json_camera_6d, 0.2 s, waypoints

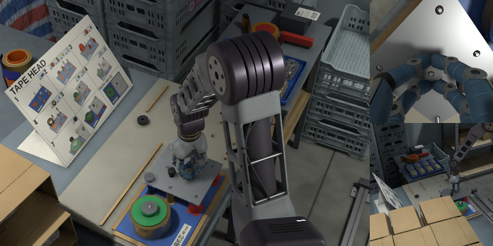R 11 131 1344, 0 69 73, -92 28 -26, 0, tips 19 -6 147, 18 6 147, -18 7 147, -18 -6 147. Base. Camera 1169, 0 -69 -72
{"arm": {"position": [0.011, 0.131, 1.344], "rotation": [0.384, 0.671, -0.634, -0.924, 0.279, -0.263], "gripper": 0.000, "thumb": [0.019, -0.006, 0.147], "index": [0.018, 0.006, 0.147], "middle": [-0.018, 0.007, 0.147], "ring": [-0.018, -0.006, 0.147]}, "base": [0.000, 0.000, 0.000]}

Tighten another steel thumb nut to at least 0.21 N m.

{"arm": {"position": [0.011, 0.131, 1.344], "rotation": [-0.069, 0.726, -0.684, -0.998, -0.047, 0.051], "gripper": 0.001, "thumb": [0.019, 0.004, 0.142], "index": [0.018, -0.011, 0.139], "middle": [-0.018, -0.011, 0.139], "ring": [-0.018, 0.011, 0.139]}, "base": [0.000, 0.000, 0.000]}
